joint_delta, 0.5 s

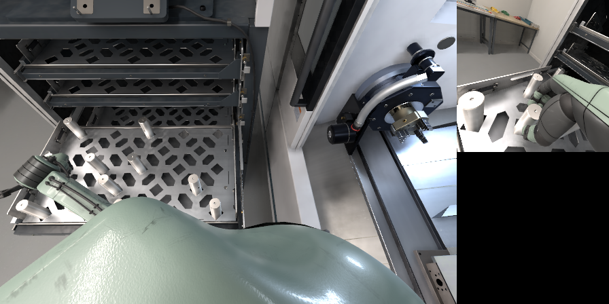R joints -106 33 79 -11 -75 35, -116 699 119, -19 6 -98, 26 97 1, 41, tips 18 27 148, 31 87 150, 7 87 150, -13 52 67. Torso joints 658. Base. Head 45 57. Camera 79 50 811, 38 38 -84, 71 -71 0

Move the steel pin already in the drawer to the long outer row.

R500514526502460492512t501493500i500505500m501505500r500497511 B500500500
